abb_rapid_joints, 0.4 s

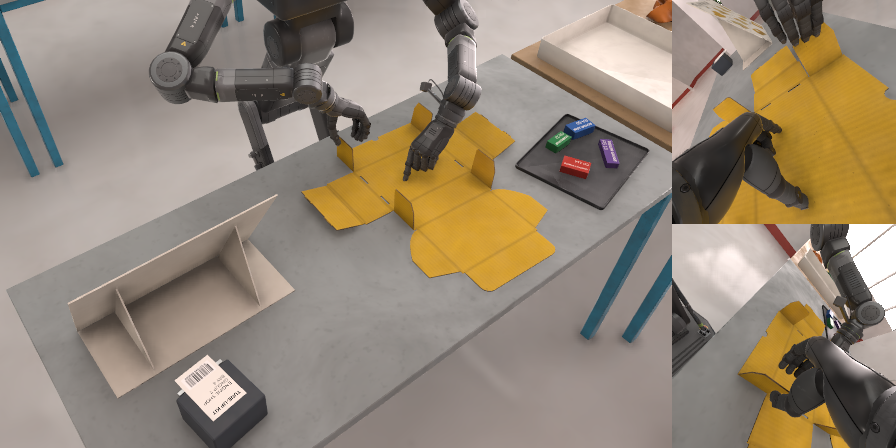R joints 38 53 -59 119 74 -57 -41, 339 -126 94, 14 0 -99, 0 100 0, 36, tips 15 21 124, 21 73 125, 4 72 125, -13 73 122, -28 75 109. L joints 43 20 -56 73 72 -61 -48, 469 23 13, 0 0 -100, -14 99 0, 72, tips 15 14 122, 15 -103 125, 6 -43 74, -10 -40 66, -21 -39 60. Torso joints 394. Base. Camera 1361 -866 1117, -56 39 -73, 56 83 1
T_ROB_R: MoveAbsJ [37.6,53.1,-59.5,118.6,74.4,-56.5,-40.8], vmax, fine, tool0;
T_ROB_R: g_MoveTo 35.7;
T_ROB_R: Set_thumb [15.1,21.5,124.0];
T_ROB_R: Set_index [20.7,72.5,125.4];
T_ROB_R: Set_middle [3.8,71.8,125.2];
T_ROB_R: Set_ring [-12.6,72.6,121.9];
T_ROB_R: Set_little [-27.6,74.6,109.3];
T_ROB_L: MoveAbsJ [42.8,19.6,-56.2,73.5,71.6,-61.3,-48.4], vmax, fine, tool0;
T_ROB_L: g_MoveTo 71.7;
T_ROB_L: Set_thumb [15.4,13.6,122.3];
T_ROB_L: Set_index [15.0,-103.0,124.6];
T_ROB_L: Set_middle [5.9,-43.2,73.9];
T_ROB_L: Set_ring [-9.8,-40.2,65.9];
T_ROB_L: Set_little [-21.3,-39.1,60.0];
Set_torso [393.6];
Set_base [0.0,0.0,0.0];

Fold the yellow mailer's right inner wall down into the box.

T_ROB_R: MoveAbsJ [37.6,53.0,-59.5,118.4,74.5,-56.5,-41.0], vmax, fine, tool0;
T_ROB_R: g_MoveTo 36.1;
T_ROB_R: Set_thumb [15.2,20.9,124.2];
T_ROB_R: Set_index [20.6,72.7,125.5];
T_ROB_R: Set_middle [3.8,72.0,125.2];
T_ROB_R: Set_ring [-12.6,72.5,121.9];
T_ROB_R: Set_little [-27.5,74.8,109.0];
T_ROB_L: MoveAbsJ [42.1,19.0,-56.5,71.5,71.5,-60.3,-49.9], vmax, fine, tool0;
T_ROB_L: g_MoveTo 69.5;
T_ROB_L: Set_thumb [15.0,11.8,123.4];
T_ROB_L: Set_index [15.4,-107.0,122.7];
T_ROB_L: Set_middle [6.0,-43.6,74.7];
T_ROB_L: Set_ring [-9.8,-40.2,65.7];
T_ROB_L: Set_little [-21.1,-39.1,60.1];
Set_base [0.0,-0.2,0.0];
